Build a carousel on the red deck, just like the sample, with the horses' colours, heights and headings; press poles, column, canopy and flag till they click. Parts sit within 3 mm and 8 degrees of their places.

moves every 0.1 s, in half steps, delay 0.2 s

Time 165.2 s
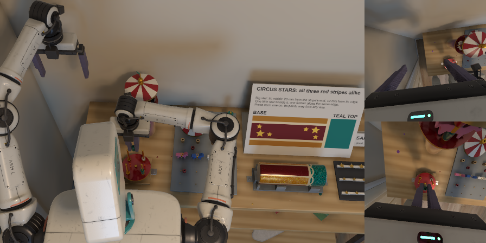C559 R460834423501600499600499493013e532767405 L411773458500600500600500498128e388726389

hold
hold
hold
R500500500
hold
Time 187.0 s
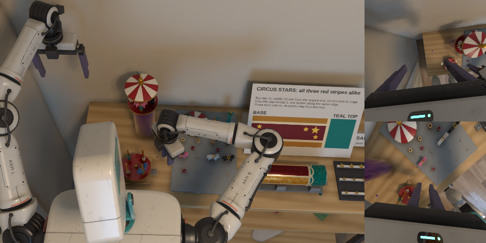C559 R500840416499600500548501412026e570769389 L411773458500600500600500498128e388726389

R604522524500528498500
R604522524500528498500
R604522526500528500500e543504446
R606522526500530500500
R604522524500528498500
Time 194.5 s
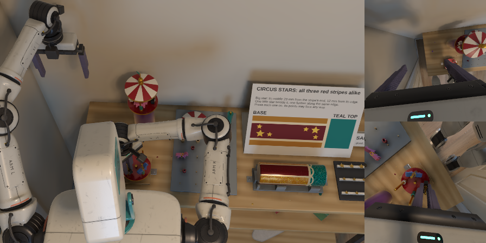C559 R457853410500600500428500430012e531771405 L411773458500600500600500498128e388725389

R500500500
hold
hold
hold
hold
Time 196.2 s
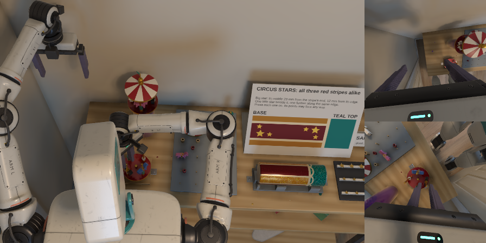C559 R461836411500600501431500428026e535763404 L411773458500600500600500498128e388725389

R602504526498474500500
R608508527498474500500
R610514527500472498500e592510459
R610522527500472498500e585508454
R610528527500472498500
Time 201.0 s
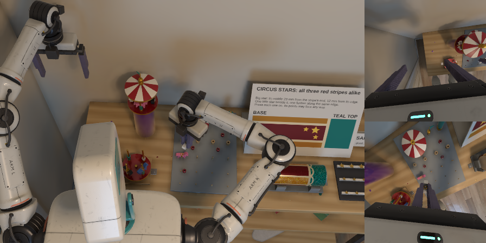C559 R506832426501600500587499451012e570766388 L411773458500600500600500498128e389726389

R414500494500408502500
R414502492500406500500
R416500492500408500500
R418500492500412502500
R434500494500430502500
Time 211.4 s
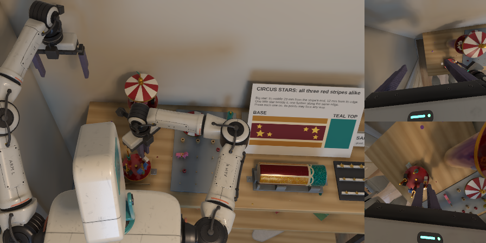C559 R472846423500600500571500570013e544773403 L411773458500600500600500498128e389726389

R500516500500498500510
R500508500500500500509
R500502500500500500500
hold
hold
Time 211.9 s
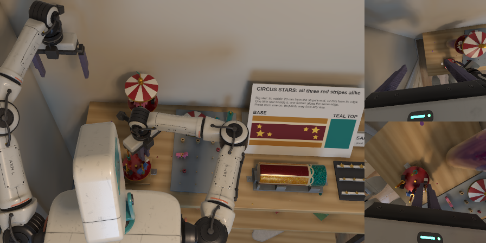C559 R472850423500600500571500570022e544775403 L411773458500600500600500498128e389726389

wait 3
R500494500
R500482500
R500460500
R500444500500500500504
R500444500
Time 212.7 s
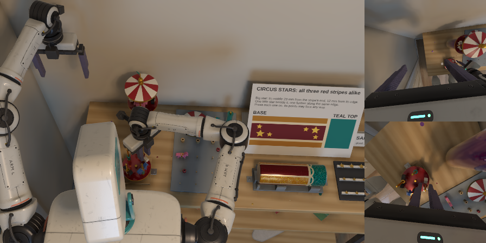C559 R472847423500600500571500570022e544773403 L411773458500600500600500498128e389726389

R502456498500504500500
R512476497500520500500
R522492496500538500500e521486492
R535502493500558500500
R545506490500576500500
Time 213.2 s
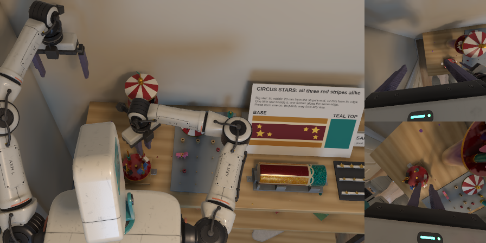C559 R474836423500600501578500563026e547767401 L411773458500600500600500498128e389726389

R549514489500586500500
R551522489498588500500
R553532489498588500500
R553538491500590500500
R551542491500590500500
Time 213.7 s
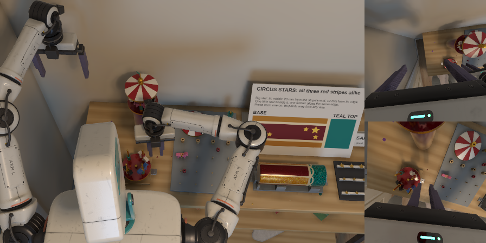C559 R486840420500600500600500493026e559769396 L411773458500600500600500498128e389726389

R551542491500590500500e543512474
R551540489500588500500
R551540489500586500500
R547542491500580500500
R541540492500570500500
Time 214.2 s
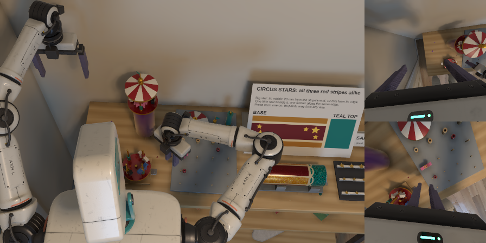C559 R501851417500600500561500421026e571773389 L411773458500600500600500498128e389726389

R527536495500546500500
R514532497500524500500
R504522498500510500500
R502510500
hold
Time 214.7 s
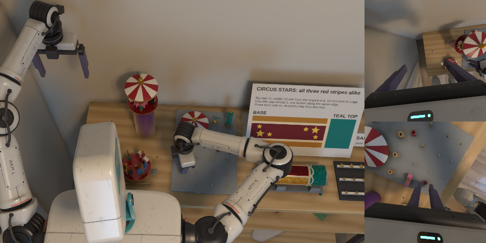C559 R508861416500600500520500402026e575778385 L411773458500600500600500498128e389726389

hold
R498504500
R498510500
R500518500
R500524500
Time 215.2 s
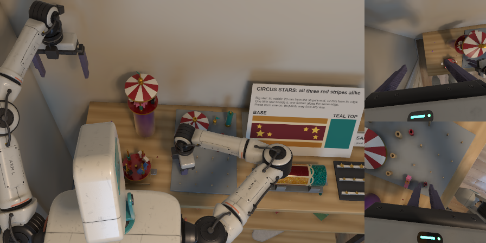C559 R508863415500600500519500402026e575779385 L411773458500600500600500498128e389726389

R498522500
R498514500
R500506500
hold
hold
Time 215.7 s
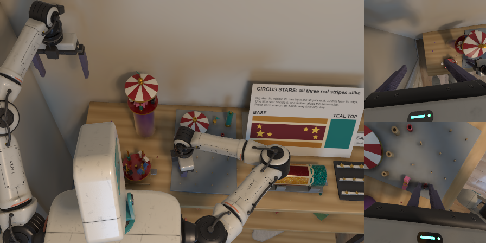C559 R508867415500600500520500402026e574781386 L411773458500600500600500498128e389726389

R500500500500500500474
hold
hold
hold
hold
hold
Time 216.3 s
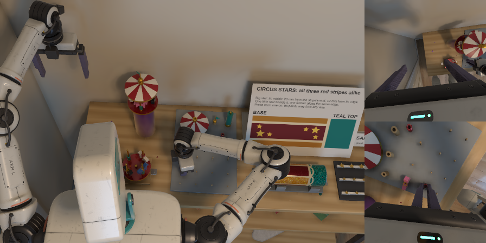C559 R508867415500600500520500402013e575781385 L411773458500600500600500498128e389726389

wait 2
R500492500
R500482500
R500460500e504474498
R496438500500498500500
R480422498500490500500
R461414492500482500500
R437414488498472500500
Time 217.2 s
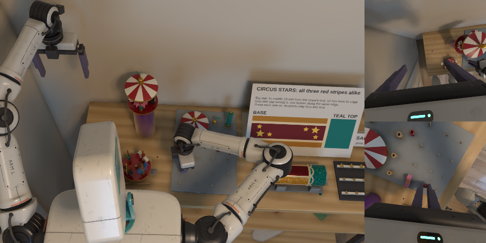C559 R507856415500600501521501402013e575774386 L411773458500600500600500498128e388725389

R417422484498464500500
R407444483500460498500
R405466483500460500500e419476544
R409484485500460500500
R417494486500464502500
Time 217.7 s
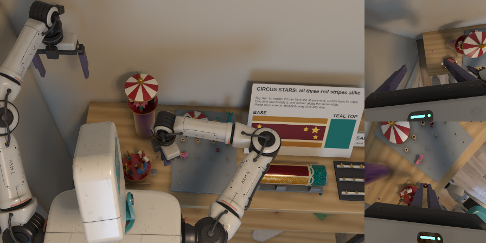C559 R487837412501600500550500413013e558766397 L411773458500600500600500498128e388725389

R437500488500472502500
R461502492500482502500
R482502498
R494502499
hold
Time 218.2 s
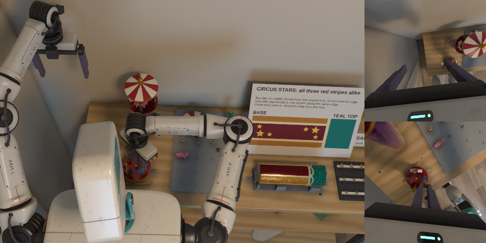C559 R470836409500600500570500429013e545765402 L411773458500600500600500498128e388725389

hold
hold
R502508502
R502516502
R500520500
R500524500
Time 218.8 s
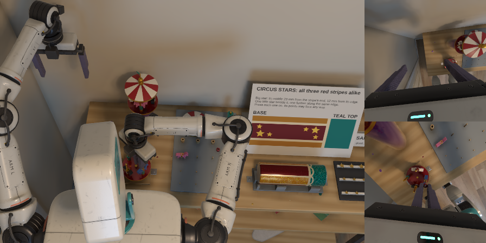C559 R470837409500600500570500429013e545767402 L411773458500600500600500498128e388725389

R500532500
R500536500
R500528500
R500518500500500500510
R500510500500500500509
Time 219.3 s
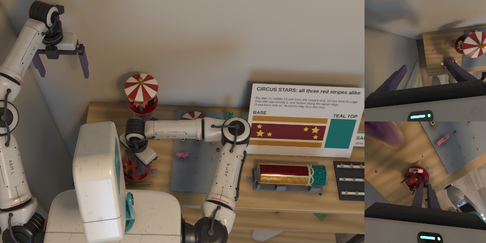C559 R470845409500600500570500429013e545771403 L411773458500600500600500498128e388725389

hold
hold
hold
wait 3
R500492500
R500480500
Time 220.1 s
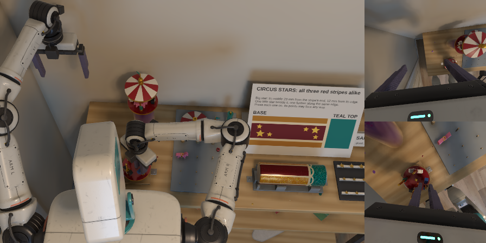C559 R470847409500600500570500429022e545771403 L411773458500600500600500498128e388725389

R500464500
R500452498
R502458500
R510476505500500500504
R528490519
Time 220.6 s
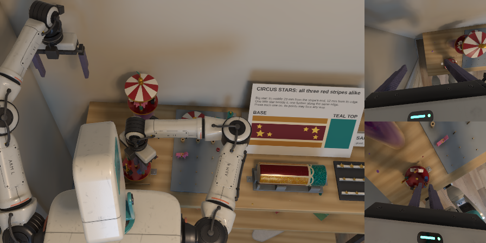C559 R470838409500600500570500429022e545767402 L411773458500600500600500498128e388725389

R551500531
R574510543500502498500
R587518551e563506472
R591524555500502500500e568510466
R593528555500502500500e559518468
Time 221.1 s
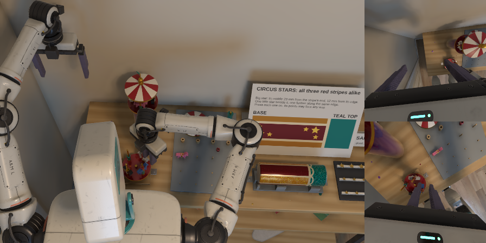C559 R483838417500600500570500428026e558768397 L411773458500600500600500498128e388726389

R593530555e551516469
R593530555500502500500
R593530555
R593530555500502498500
R593530555500504498500
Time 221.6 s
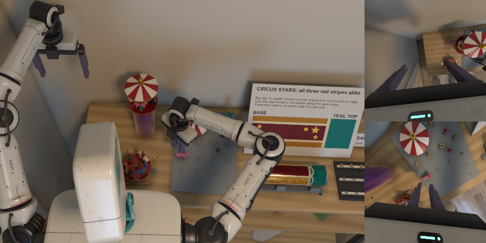C559 R509845432499600500568500427026e571772388 L411773458500600500600500498128e388726389

R593530555
R593530555
R591530555502502498500
R582530548
R568528541502502500500
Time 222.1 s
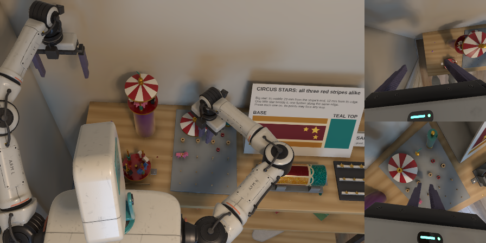C559 R534854447500600499567500426026e575777385 L411773458500600500600500498128e388726389

R542526526
R519524514
R506516505
R502508502
hold
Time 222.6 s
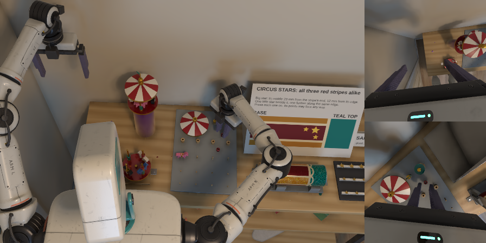C559 R547861454499600500566500425026e575780385 L411773458500600500600500498128e388726389

hold
hold
R500504500
R500508500
R500518500
R500526502
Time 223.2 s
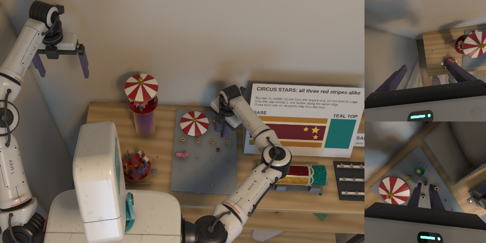C559 R547862454500600500566500425026e575780385 L411773458500600500600500498128e388726389

R500522500
R500514500
hold
hold
R500500500500500498474
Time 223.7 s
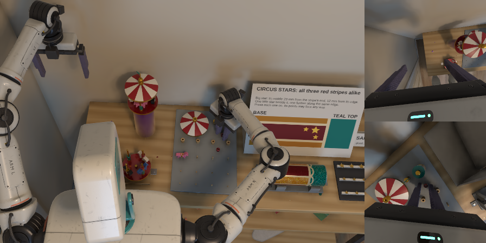C559 R547867454500600500566500425026e574782386 L411773458500600500600500498128e388726389

hold
R500500500500500500500
hold
R500500500
hold
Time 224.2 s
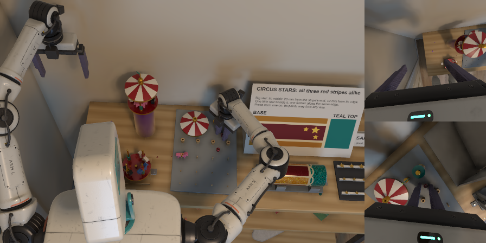C559 R547867454500600500566500425014e574782386 L411773458500600500600500498128e388726389

hold
hold
R500494500
R500482500
R498460500e504474498
R494438497500502500500
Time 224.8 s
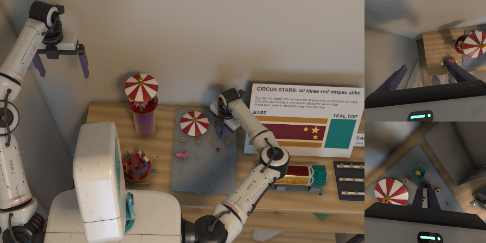C559 R547865454500600500566500425012e574782386 L411773458500600500600500498128e388726389

R479420488500512500500
R458412478500522500500
R431414467498532500500
R412422457498542502500
R402442452498546502500
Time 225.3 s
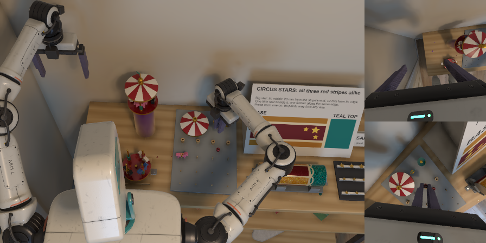C559 R538844450500600501554500416012e576772385 L411773458500600500600500498128e388725389

R398464450498548500500
R396484452498548500500
R398494452500550502500e465484525
R398500452500550502500
R398502450500548502500
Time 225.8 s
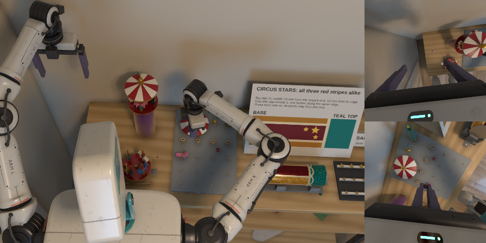C559 R511835437501600500512500401012e569767390 L411773458500600500600500498128e388726389

R398502450500548502500
R398500450500550502500
R398500452500550502500
R398500452500550502500
R398502452500550502500
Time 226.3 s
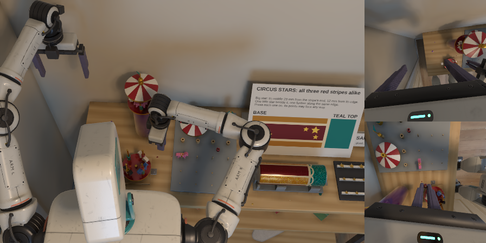C559 R483835424501600500466501406012e553765399 L411773458500600500600500498128e389726389

R402500452500548500500
R416500460500542500500
R433500467500532502500
R460500480500520502500
R483500492
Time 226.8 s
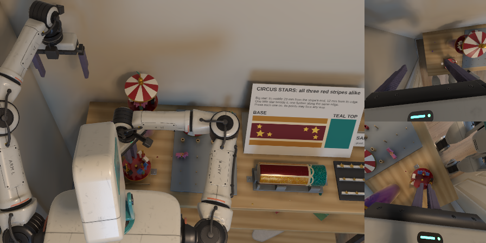C559 R459836412501600500432501427012e533763404 L411773458500600500600500498128e389726389

R496502498500502502500
hold
R500500500
hold
hold
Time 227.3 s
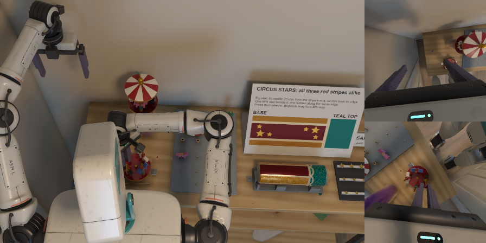C559 R456836411500600500429500429012e531763404 L411773458500600500600500498128e389726389

hold
R500508500
R500514498
R500518498e500500500
R500520500
R502530500
R500540500
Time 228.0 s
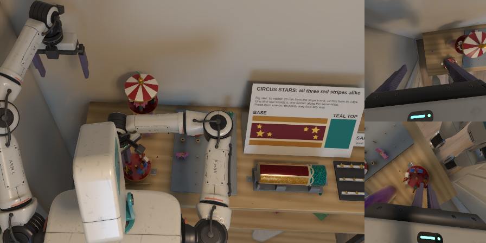C559 R456839411500600500429500429012e531764405 L411773458500600500600500498128e389726389

R500542500
R500536500
R500526500
R500516500500500500510
R500508500
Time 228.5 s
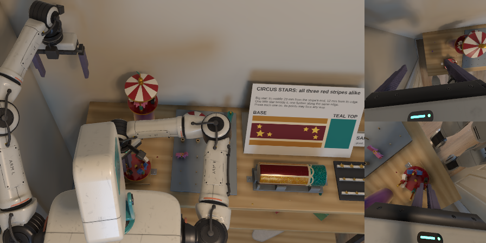C559 R457849411500600500429500429012e530769405 L411773458500600500600500498128e389726389

hold
hold
hold
hold
R500492500
R500480500
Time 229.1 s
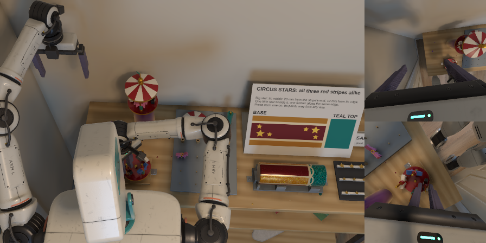C559 R457850411500600500429500429022e530769405 L411773458500600500600500498128e389726389

R500460500
R500446500500500498504
R500446500
R502456500500502500500
R510474501500512500500
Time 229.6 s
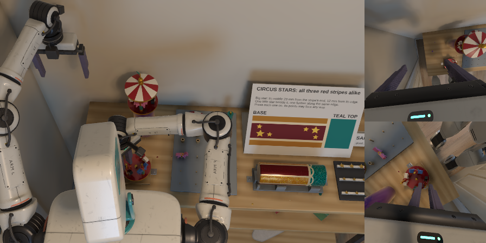C559 R456839411501600500429501429022e531764405 L411773458500600500600500498128e389726389

R522492502500528500500
R542500504500552500500
R560500506500572500500
R569500511500584500500
R571502513500590500500
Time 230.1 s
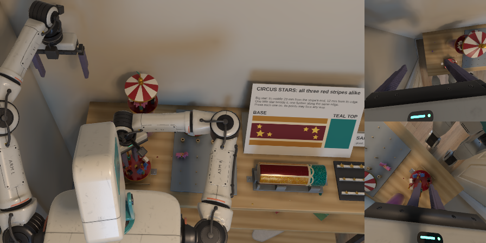C559 R465836412500600501408500460026e539761403 L411773458500600500600500498128e388726389

R569504517500594500500
R568506521498594500500e556494477
R568514525498594500500e551496477
R568524529500592498500
R565530533500592498500
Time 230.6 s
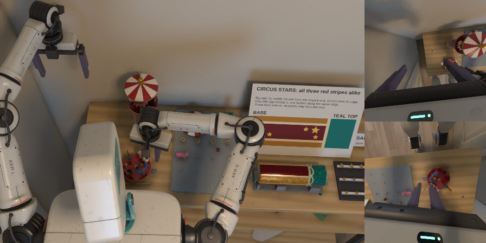C559 R484838417500600500411500545026e556760397 L411773458500600500600500498128e388726389

R563532534500594500500
R563534538500594500500
R558534540500590500500
R550534539500578498500
R539534532502564498500e511510495
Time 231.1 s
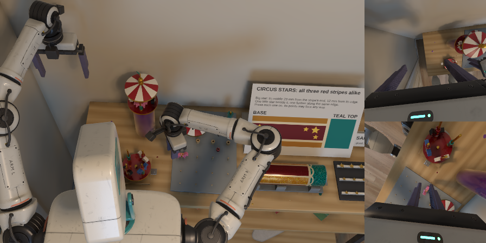C559 R501847426500600500477500597026e566765391 L411773458500600500600500498128e389726389

R524530520502540500500e506506497
R511526509500516500500
R504518502500504500500
R500508502
R500502500
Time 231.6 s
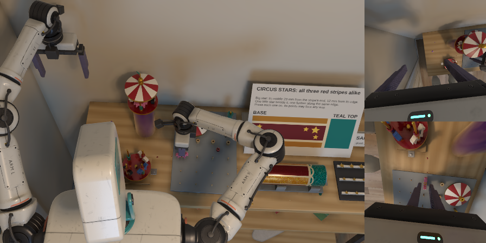C559 R507854431500600500510500599026e568767391 L411773458500600500600500498128e388726389

hold
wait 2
R498506500500498500500
R498516500500496500500
R498534500500494498500
R500544500500494500500
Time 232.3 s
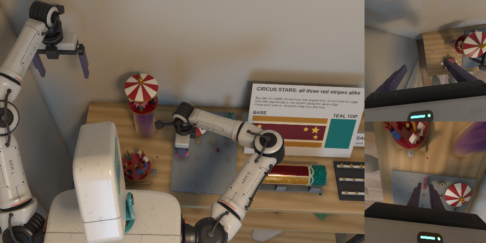C559 R507855431500600500509500600026e568768391 L411773458500600500600500498128e388726389

R500536500
R502522500
R500510500
hold
hold
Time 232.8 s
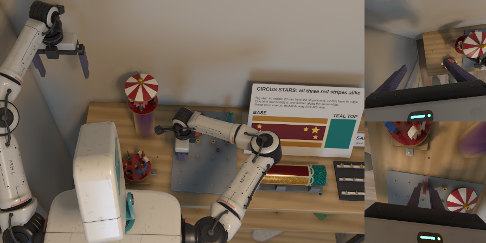C559 R507864431500600500506500600026e567772392 L411773458500600500600500498128e388726389

R500500500500500500474
hold
hold
hold
hold
hold
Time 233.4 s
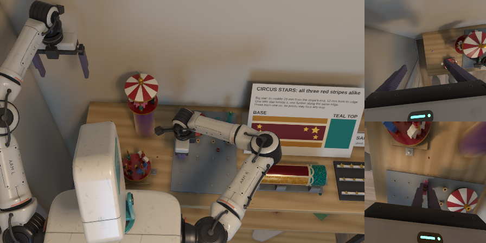C559 R507864431500600500506500600012e567772392 L411773458500600500600500498128e388726389

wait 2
R500494500
R500482500
R500460500
R498438498500496498500
R493422491500480498500
R484412482500460500500
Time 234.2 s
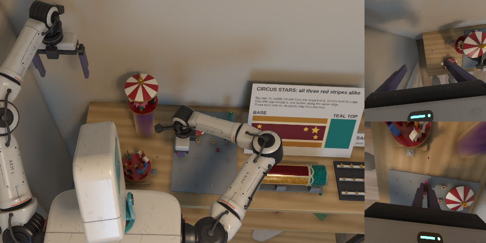C559 R507856431500600500505500600012e568768391 L411773458500600500600500498128e388726389

R474414473498438500500
R469422469498418500500e490460499
R465442468498408500500
R463464470498406500500
R463484472500406500500
